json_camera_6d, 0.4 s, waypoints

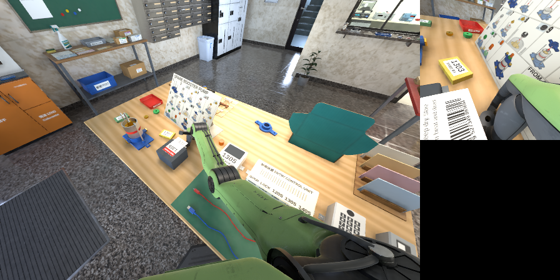R -134 15 844, -30 71 64, -14 -70 70, 13, tips 15 26 124, 15 66 125, 7 44 70, -10 41 62. Base. Head -8 48. Camera 653, 0 -67 -74
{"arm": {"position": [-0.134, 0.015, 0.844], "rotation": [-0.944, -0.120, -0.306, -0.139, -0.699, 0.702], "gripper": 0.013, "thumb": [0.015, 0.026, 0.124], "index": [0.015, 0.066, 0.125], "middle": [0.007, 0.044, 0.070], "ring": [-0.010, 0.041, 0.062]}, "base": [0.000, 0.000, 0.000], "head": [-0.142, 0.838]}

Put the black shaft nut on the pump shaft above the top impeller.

{"arm": {"position": [-0.134, 0.011, 0.842], "rotation": [-0.944, -0.120, -0.308, -0.140, -0.699, 0.702], "gripper": 0.000, "thumb": [0.016, 0.035, 0.122], "index": [0.017, 0.058, 0.123], "middle": [0.007, 0.044, 0.066], "ring": [-0.010, 0.042, 0.057]}, "base": [0.000, 0.000, 0.000], "head": [-0.144, 0.840]}
